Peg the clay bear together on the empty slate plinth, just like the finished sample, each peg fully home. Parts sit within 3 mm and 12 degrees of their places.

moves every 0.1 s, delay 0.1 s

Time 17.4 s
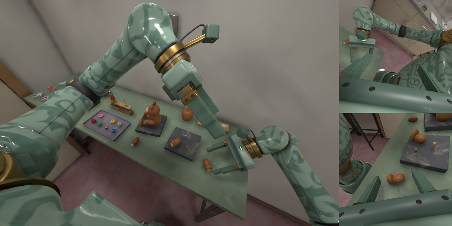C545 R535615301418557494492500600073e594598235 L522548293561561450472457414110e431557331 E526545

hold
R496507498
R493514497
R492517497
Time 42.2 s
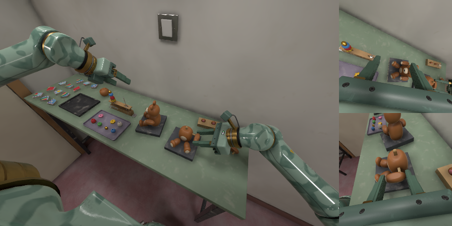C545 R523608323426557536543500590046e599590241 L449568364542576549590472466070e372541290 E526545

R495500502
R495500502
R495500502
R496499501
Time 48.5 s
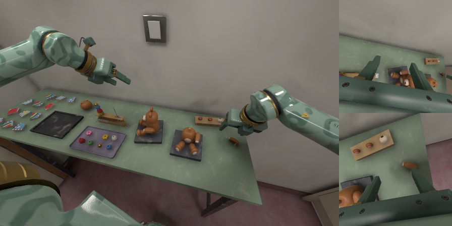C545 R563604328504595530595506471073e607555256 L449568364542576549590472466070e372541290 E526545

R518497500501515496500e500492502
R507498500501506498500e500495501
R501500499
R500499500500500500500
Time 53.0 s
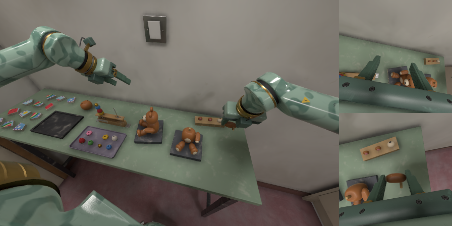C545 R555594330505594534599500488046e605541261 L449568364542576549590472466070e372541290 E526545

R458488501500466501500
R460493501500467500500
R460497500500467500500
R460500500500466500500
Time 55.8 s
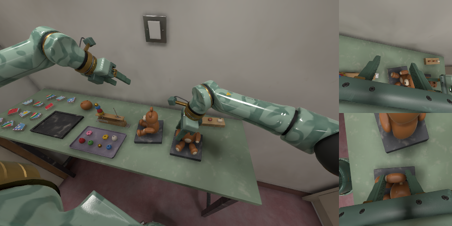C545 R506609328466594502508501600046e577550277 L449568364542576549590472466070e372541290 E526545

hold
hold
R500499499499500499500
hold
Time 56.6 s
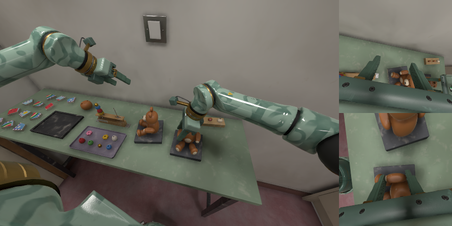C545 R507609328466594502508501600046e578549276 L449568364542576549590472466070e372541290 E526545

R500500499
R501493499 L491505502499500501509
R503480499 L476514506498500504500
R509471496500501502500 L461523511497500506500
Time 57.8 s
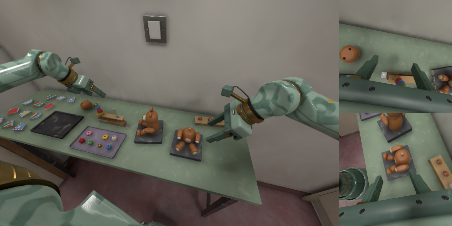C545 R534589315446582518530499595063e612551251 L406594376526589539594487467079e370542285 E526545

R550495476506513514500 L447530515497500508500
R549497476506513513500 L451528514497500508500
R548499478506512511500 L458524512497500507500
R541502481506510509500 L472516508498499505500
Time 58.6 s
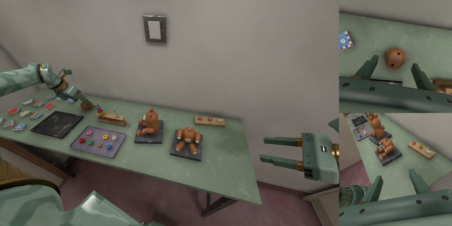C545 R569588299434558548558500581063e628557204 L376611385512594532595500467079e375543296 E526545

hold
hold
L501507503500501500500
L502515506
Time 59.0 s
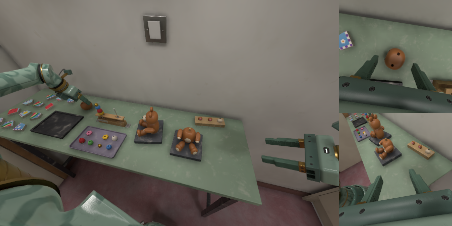C545 R570588299433557548558500581063e628557203 L377611385511594533595500467079e375543296 E526545

L502517506
L502514504
L501512502
L500512501
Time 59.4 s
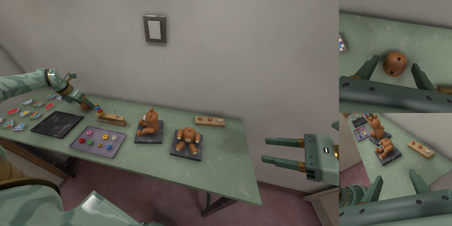C545 R570588299433557548558500581063e628557203 L378618387512594532594500467079e378544300 E526545

hold
L500502500
hold
L500500500500500500460
L500500500500500500460
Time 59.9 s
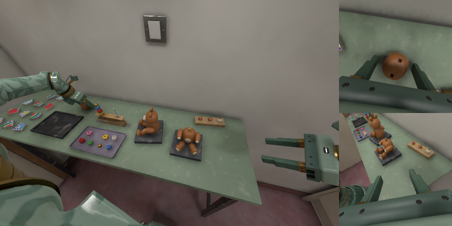C545 R570588299433557548558500581063e628557203 L377621388512594532594500467079e379545302 E526545

L500499499500500500460
L500499499500500500460
L500499500500500500490
L500499500500500500490
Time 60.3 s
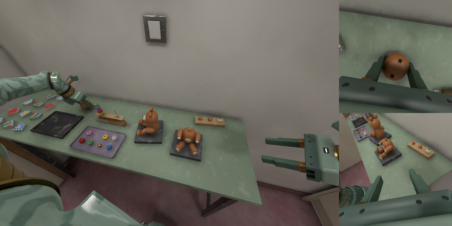C545 R570588299433557548558500581063e628557203 L378621388512594532594500467053e379545302 E526545

L500499500500500500490
hold
L500499499
hold
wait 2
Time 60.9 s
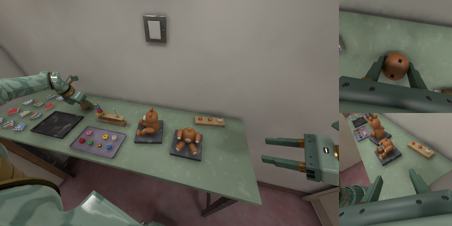C545 R570588299433557548558500581063e628557203 L378621388512594532594500467053e379545302 E526545

hold
L502485499
L505471497498498501500
L513462492494495502500
L522459488491492502500
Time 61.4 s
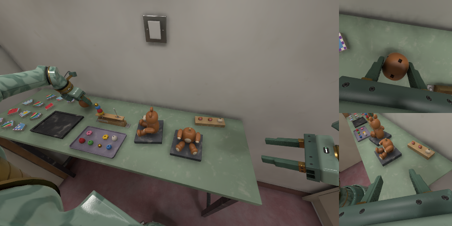C545 R570588299433557548558500581063e628557203 L379613387510595530595500469053e378543300 E526545

L528455485489489503500
L532454482487488503500
L536454480486487502500
L539456479486485501500
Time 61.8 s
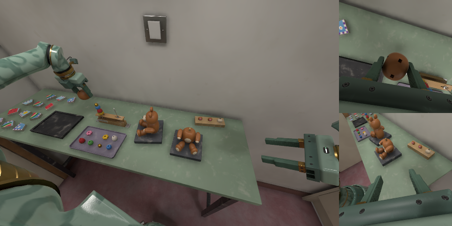C545 R570588299433557548558500581063e628557203 L391595380503599516599500484053e377541299 E526545

L543460479487483501500
L547466478489482500500
L551472477491481499500e510489514
L554477477493479499500
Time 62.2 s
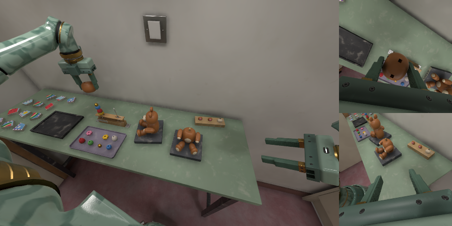C545 R570588299433557548558500581063e628557203 L409579371500600500600500509053e381538304 E526545

L556482477495478499500
L557486477496478498500
L558489477497477498500
L558492477498477499500
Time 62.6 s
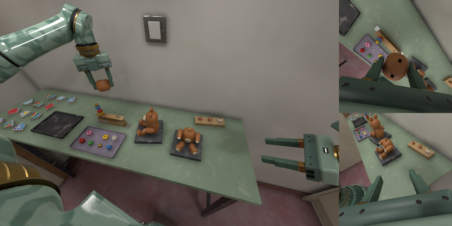C545 R570588299433557548558500581063e628557203 L432572362502600494592500540053e386535309 E526545

L559495477498476499500
L559497477499476499500
L559499478500477500500
L559501478501477500500e529502521
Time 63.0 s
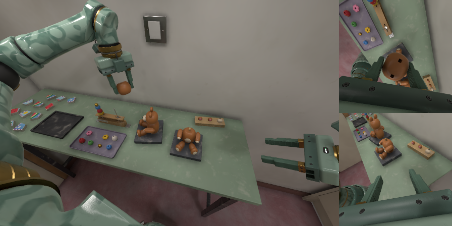C545 R570588299433557548558500581063e628557203 L456570353505600494573501569053e393535316 E526545

L558503478501477501500e535501522
L558505478501477502500
L557508478502478504500
L556511478503478506500
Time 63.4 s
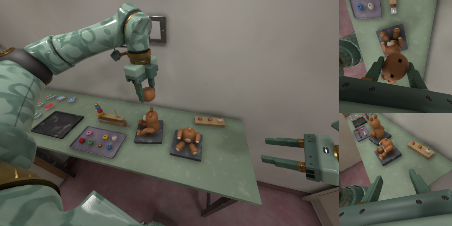C545 R570588299433557548558500581063e628557203 L480572344503600498546501589053e408535326 E526545

L553516478503479509500
L550520479503480511500
L546524480503482514500
L542526482502484516500e568498500
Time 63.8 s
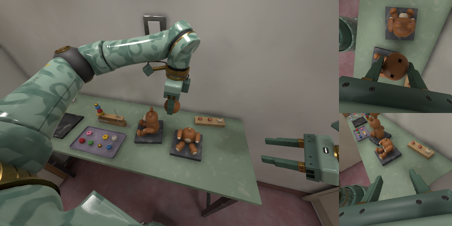C545 R570588299433557548558500581063e628557203 L502579335488599501517501599053e433537333 E526545

L534524485501487514500e557498495
L526521488501490510500
L516520491500494506500
L509519495500497504500
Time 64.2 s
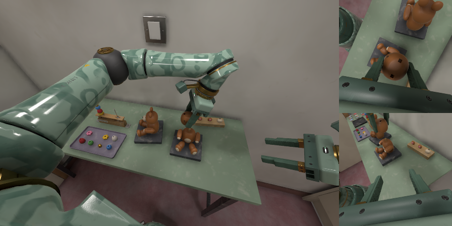C545 R570588299433557548558500581063e628557203 L516590329469595499499500600053e458537332 E526545

L504511498500498502500
hold
hold
hold
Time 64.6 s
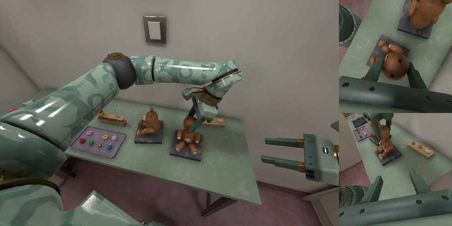C545 R570588299433557548558500581063e628558203 L518594329466594498496500600053e463540331 E526545

L500500500
L500502499499501500500
L500504498499502500500
L499504499
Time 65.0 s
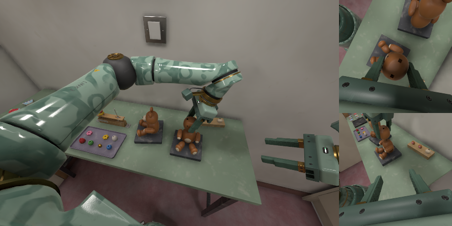C545 R570588299433557548558500581063e628558203 L518595328466594498497501600053e463540331 E526545

L499504499
L500505499
L500505499
L500505500
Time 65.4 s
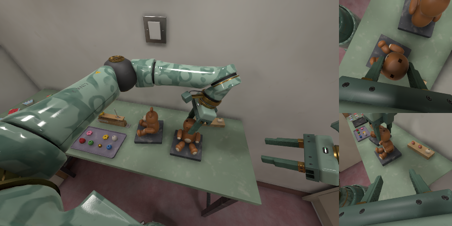C545 R570588299433557548558500581063e628558203 L518597328466594498498501600053e463542331 E526545

L499504500
L500505499
L500504499
L500502500
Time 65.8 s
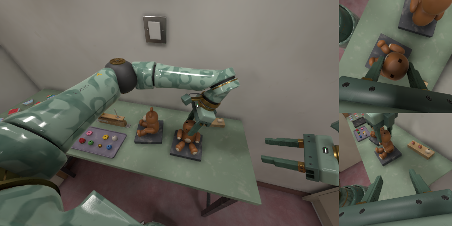C545 R570588299433557548558500581063e628558203 L518599328466594498498501600053e463544331 E526545

hold
hold
L500499500
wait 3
L500500499500500500516
hold
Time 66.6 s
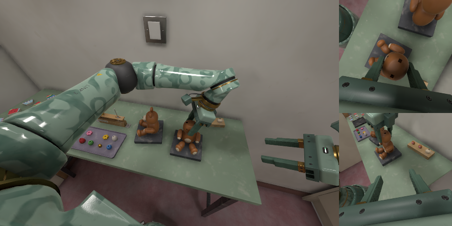C545 R570588299433557548558500581063e628558203 L518599328466594498498501600053e463544331 E526545

hold
L499499500
L500496500
L501487500
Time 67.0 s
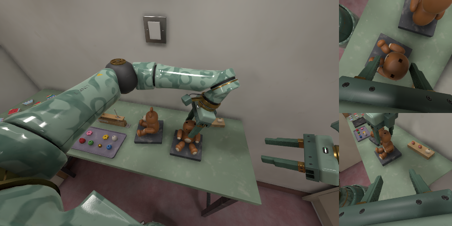C545 R570588299433557548558500581063e628558203 L518599328466594498498501600069e463544331 E526545

L503478499
L504472499
L504472500
L502476500
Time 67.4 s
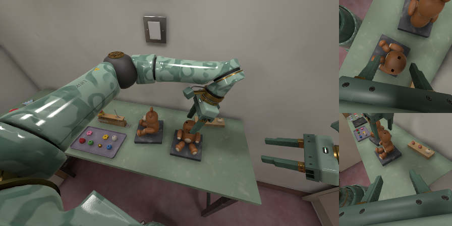C545 R570588299433557548558500581063e628558203 L519591328466594498498501600069e464538331 E526545

L501482500e501482498
L500490500e500486498
Le499494499
hold
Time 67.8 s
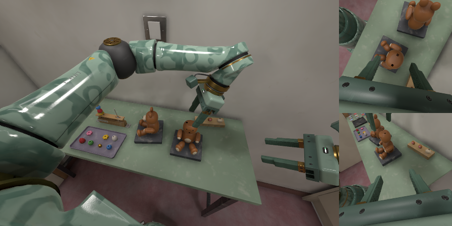C545 R570588299433557548558500581063e628558203 L520584328466594498498501600069e465531330 E526545

hold
B500498501
B501490507
B503478516
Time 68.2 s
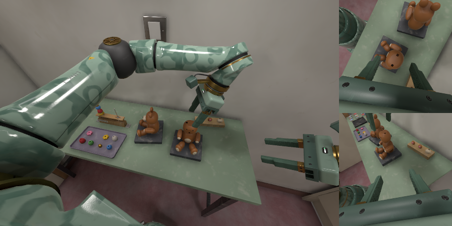C545 R570588299433557548558500581063e628558203 L520584329466594498498501600069e465531330 E526545

B505466525
B506456531
L501500499 B507449536
B508445539
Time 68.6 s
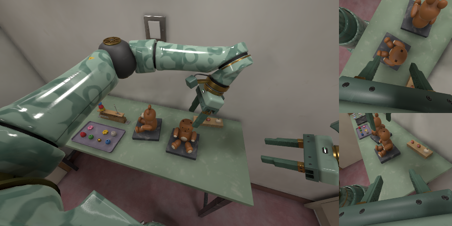C545 R570588299433557548558500581063e628558203 L520584329466594498498501600069e465531330 E526545

B508445538
B507449535
B506456531
B505467524
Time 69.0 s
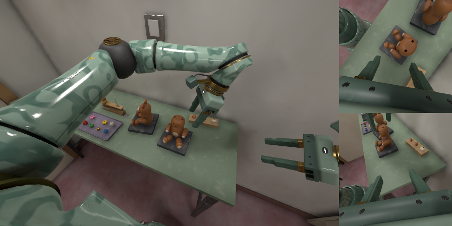C545 R570588299433557548558500581063e627558204 L519584329466594498498501600069e465531330 E526545

B503479515
hold
hold
hold
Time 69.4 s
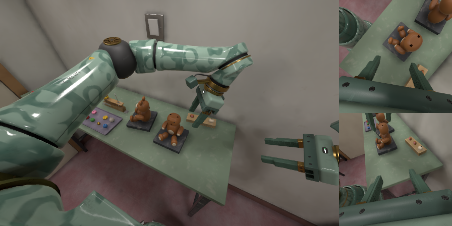C545 R570588299433557548558500581063e627558204 L519584329466594498498501600069e465531330 E526545

hold
hold
hold
hold
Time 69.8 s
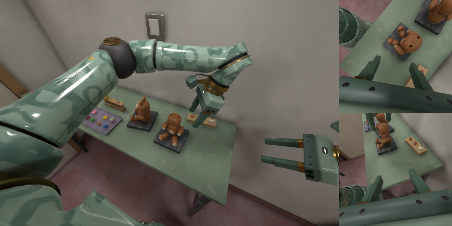C545 R570588299433557548558500581063e628558203 L520584329466594498498501600069e465531330 E526545

hold
L501502501498501498500
L503506504494505494500
L506511508489508488500e487512505
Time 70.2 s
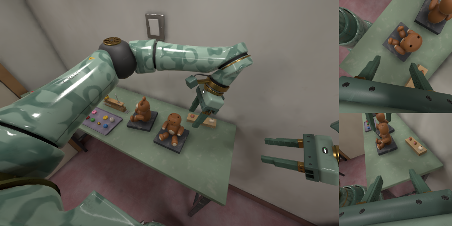C545 R570588299433557548558500581063e628558203 L520584329467594497499502600069e465532330 E526545

L510516512485511482500e481516506
L513519516483513475500e475522507
L515519522484512469500e470526506
L516516529487509463500e467528505
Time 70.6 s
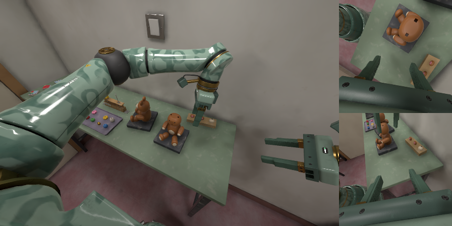C545 R570588299433557548558500581063e628558203 L524591333489598481517521596069e458538333 E526545

L514512535492505461500e464528502
L510508541497500462500e464526500
L504504545502496465500e466523498
L499501544505494471500e471519497
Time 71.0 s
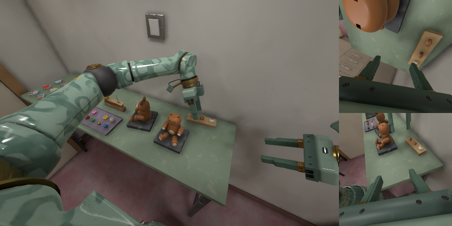C545 R570588299433557548558500581063e628558203 L530596348537587467537519591069e444550333 E526545

L495499537506493479500e477514496
L495499526504494487500e485509497
L497499512502497493500
L499500503501499498500
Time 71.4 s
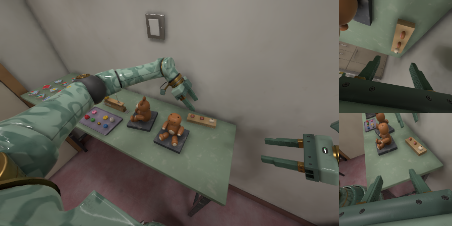C545 R570588299433557548558500581063e628558203 L529597363566572477532501595069e435556332 E526545

hold
hold
L500502500500500500468
L499512500
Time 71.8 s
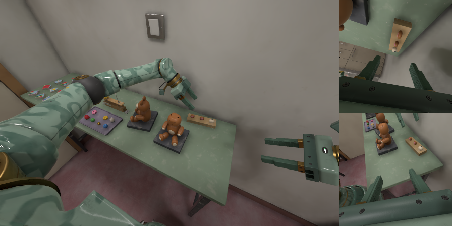C545 R570588299433557548558500581063e628558203 L529597364567571478531500595069e434556332 E526545

L499524499500501500500
L499531498
L500531499500501500500
L501525499
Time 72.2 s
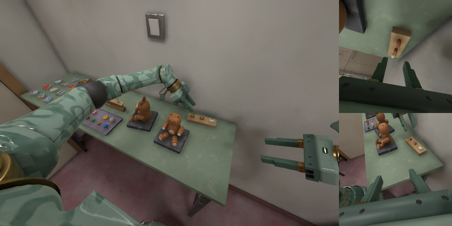C545 R570588299433557548558500581063e628558203 L529605364567571477532500595037e435560331 E526545

L502520498
L503516498
L504514498
L503508499
